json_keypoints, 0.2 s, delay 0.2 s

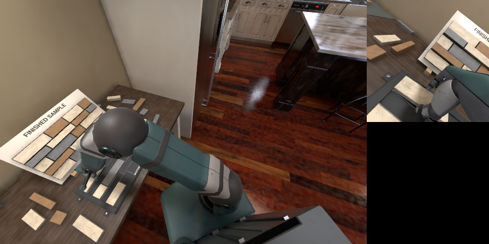R 348 517 860, -9 8 -99, 64 77 0, 23, tips 15 20 124, 14 72 125, 7 45 63. Base. Camera 10 149 1573, 57 -20 -80, -33 -94 0
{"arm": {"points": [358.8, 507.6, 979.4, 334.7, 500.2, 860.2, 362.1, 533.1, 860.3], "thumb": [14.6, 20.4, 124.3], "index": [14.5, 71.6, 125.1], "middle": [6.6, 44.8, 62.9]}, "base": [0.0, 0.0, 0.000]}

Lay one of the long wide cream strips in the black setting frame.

{"arm": {"points": [358.8, 508.0, 971.3, 339.6, 506.3, 852.0, 357.5, 527.7, 852.1], "thumb": [14.7, 25.4, 123.3], "index": [15.5, 66.6, 124.1], "middle": [6.6, 44.9, 62.8]}, "base": [-0.1, 0.0, 0.000]}
